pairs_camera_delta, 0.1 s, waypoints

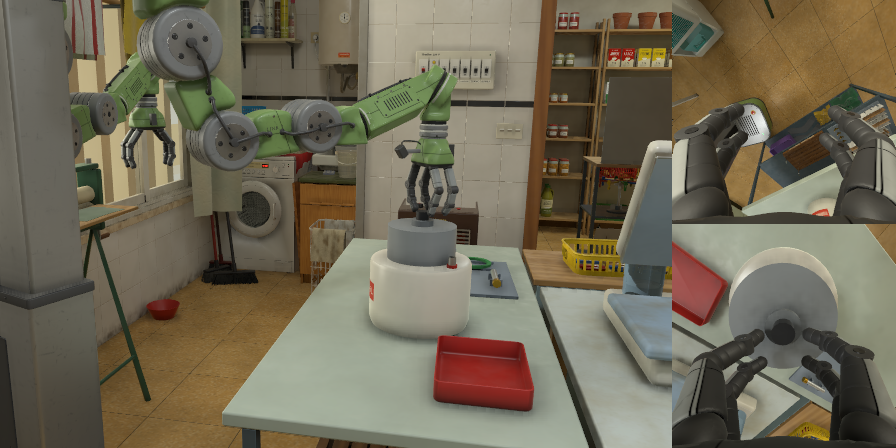R 203 -37 1319, -1 98 21, -46 -20 87, 42, tips 18 -29 147, 18 29 147, -18 29 147, -18 -29 147. L -522 -174 1703, -1 98 22, 77 -13 63, 94, tips 18 57 147, 18 -53 147, -18 -53 147, -18 53 147. Base. Camera 503, 1 -98 -21

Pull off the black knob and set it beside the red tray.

R: position x=+0 y=+10 z=+2 rotation rx=+0.1 ry=-0.5 rz=+0.0 grip=+1 thumb thumb_x=+0 thumb_y=+0 thumb_z=+0 index index_x=+0 index_y=+0 index_z=+0 middle middle_x=+0 middle_y=+0 middle_z=+0 ring ring_x=+0 ring_y=+0 ring_z=+0 | L: position x=-1 y=+0 z=+0 rotation rx=-0.1 ry=+0.5 rz=+0.1 grip=-28 thumb thumb_x=+0 thumb_y=-12 thumb_z=-1 index index_x=+0 index_y=+19 index_z=-14 middle middle_x=+0 middle_y=+19 middle_z=-14 ring ring_x=+0 ring_y=-19 ring_z=-14 | base forward=+0 left=+0 turn_left=+0.0
